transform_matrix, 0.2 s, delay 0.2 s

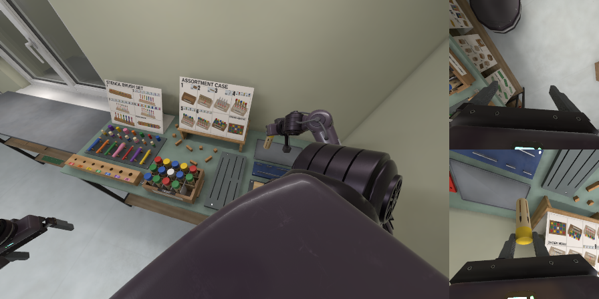R 340 -550 1073, 47 -31 -83, 54 84 0, 34. L 510 342 1068, 0 0 -100, 0 100 0, 110. Base. Head -41 54. Camera 110 -48 1632, 44 -38 -81, -65 -76 0
right matrix: -0.694 0.544 0.471 0.340 0.448 0.839 -0.308 -0.550 -0.563 -0.003 -0.826 1.073; gripper: 0.034
left matrix: -1.000 0.000 -0.002 0.510 0.000 1.000 -0.001 0.342 0.002 -0.001 -1.000 1.068; gripper: 0.110
base: 0.000 0.000 0.000
head: -0.711 0.948

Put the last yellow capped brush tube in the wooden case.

right matrix: -0.733 0.460 0.501 0.373 0.380 0.888 -0.259 -0.452 -0.564 0.001 -0.826 1.072; gripper: 0.031
left matrix: -1.000 0.000 -0.002 0.510 0.000 1.000 -0.002 0.343 0.002 -0.002 -1.000 1.067
